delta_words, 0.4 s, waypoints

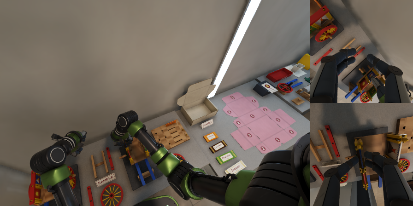R -173 795 333, 7 100 3, 92 -8 38, 12, tips 0 -15 145, 12 14 147, -12 14 146. L -364 672 277, -19 94 30, 34 -22 91, 26, tips 0 22 145, 12 -20 146, -12 -21 146. Base. Head -10 51. Camera 1793, 0 78 62, 100 0 0

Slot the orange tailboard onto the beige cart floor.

R right 50 up 38 away 37 cw 15t500500500i500500500m500501500 L right 0 close 1t500500500i500500500m500501500 B500500500
